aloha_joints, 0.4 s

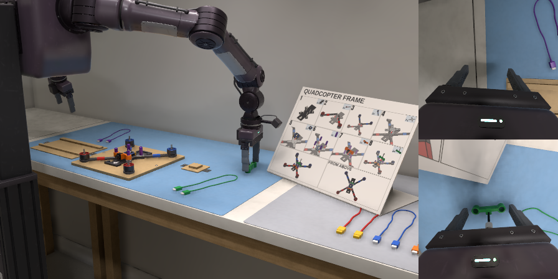R joints 79 49 -115 66 -56 6 0, 518 -399 23, 1 0 -100, -94 -35 -1, 94. L joints 99 106 -123 126 -57 -35 -77, 337 453 131, 29 25 -92, 4 -97 -25, 90. Torso joints 871. Base. Camera -601 -1292 494, 69 67 -26, 69 -72 -1
[1.726, 1.842, -2.148, 2.204, -0.996, -0.612, -1.352, 0.82, 1.381, 0.861, -2.003, 1.156, -0.981, 0.104, 0.003, 0.86, 0.871, 0.000, 0.000, 0.000]

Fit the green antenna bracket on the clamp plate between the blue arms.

[1.726, 1.842, -2.148, 2.204, -0.996, -0.612, -1.353, 0.82, 1.360, 0.847, -2.004, 1.130, -0.963, 0.107, -0.002, 0.50, 0.871, 0.000, 0.000, 0.000]
